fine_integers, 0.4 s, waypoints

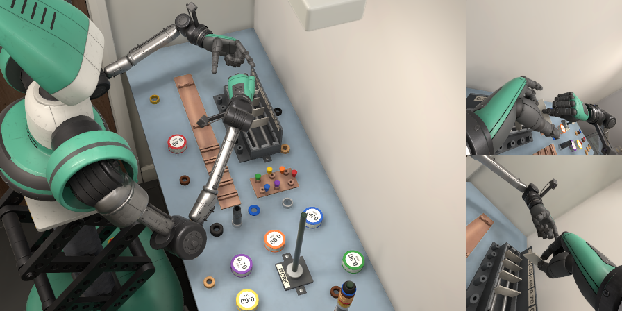R 542 18 194, 47 35 -81, 23 84 49, 0, tips 15 39 124, 16 52 126, 7 45 63, -10 42 56, -22 42 51. L 545 85 238, -26 -96 -10, -97 26 0, 68, tips 15 10 124, 15 -103 125, 6 -43 74, -10 -41 64, -21 -39 58. Base. Camera -47 -1054 1540, 27 53 -80, 89 -46 0
54218,1766,19364,4839,26011,6244,0,1497,3919,12416,1649,5197,12557,665,4512,6272,-1021,4210,5602,-2183,4169,5085,54502,8499,23766,10797,-14059,9740,6771,1515,960,12382,1471,-10287,12457,647,-4335,7362,-973,-4087,6428,-2150,-3906,5821,0,0,0

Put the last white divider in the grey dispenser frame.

56072,-2022,11500,3721,27096,2130,0,1671,5028,12026,1833,4005,12093,666,4513,6260,-1062,4243,5571,-2122,4105,5133,54323,9623,23434,10807,-14055,9740,6790,1501,978,12410,1481,-10250,12471,649,-4318,7315,-973,-3981,6593,-2118,-3929,5843,-2,-7,-2
